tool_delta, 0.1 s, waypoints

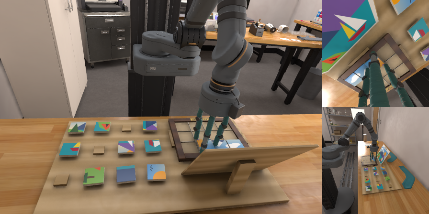R 180 437 458, 0 100 0, -99 0 -14, 59. Base. Camera 483, 5 56 83, 100 -8 0

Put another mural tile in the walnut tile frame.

R500500502500500499513 B500500500
